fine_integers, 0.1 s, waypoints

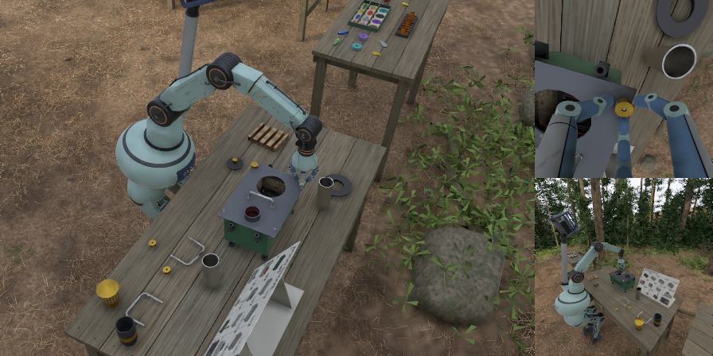R 558 -29 193, 0 1 -100, 98 -21 0, 35, tips 0 -26 146, 22 13 147, -22 13 147. Base. Camera 955 -1329 1575, -27 65 -71, 90 42 5
55847,-2925,19299,-24370,-19701,-119,3483,0,-2556,14614,2186,1277,14660,-2201,1263,14665,0,0,0

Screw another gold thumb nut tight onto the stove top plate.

55842,-2982,19294,-13633,-28182,-60,3480,0,-2385,14605,2143,1198,14658,-2214,1265,14660,-13,4,1
